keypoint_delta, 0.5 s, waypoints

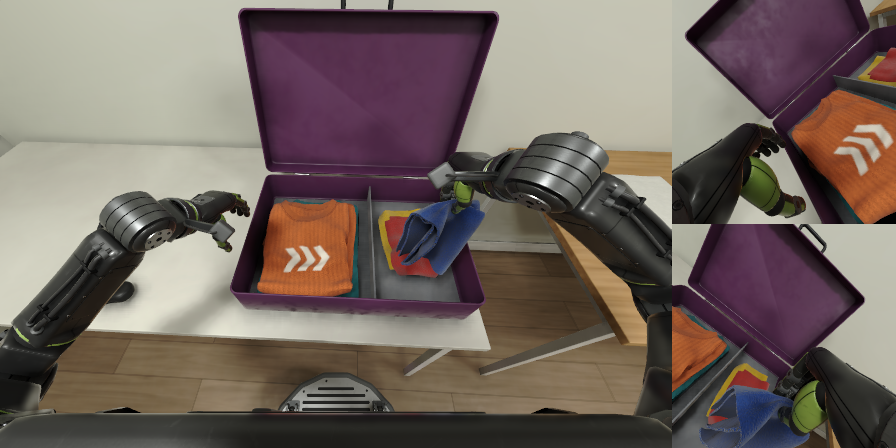R 211 350 334, 1 99 15, 1 -15 99, 6, tips 2 25 122, 20 43 123, 3 48 126, -12 48 122, -27 87 110. L -221 447 335, 4 99 13, -20 13 -97, 75, tips 15 -2 125, 21 -92 125, 4 -92 126, -13 -92 121, -28 -92 108. Base. Head 0 52. Camera 674, 0 79 62, 100 0 0

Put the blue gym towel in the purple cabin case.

R509538475500498504501500493t517538485i498484491m502488493r501494497l500501500 L500500500499500495501499504t500500500i500501500r500500500l499499500 B500500500 E499500
